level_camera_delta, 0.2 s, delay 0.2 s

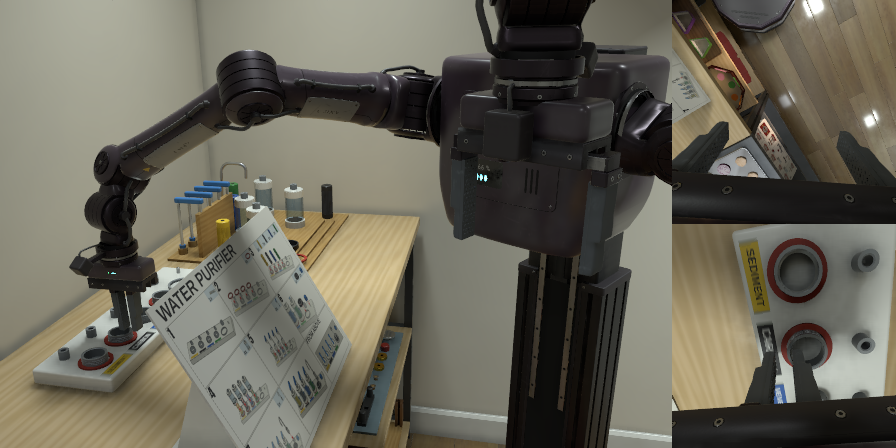R -380 518 1010, 4 100 -1, -96 4 29, 16. L 155 186 501, 0 100 0, 68 0 -73, 110. Base. Camera 1363, -1 32 95, 100 2 0

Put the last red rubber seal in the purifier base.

R534464557500511501500 L501500500500500500500 B500500500
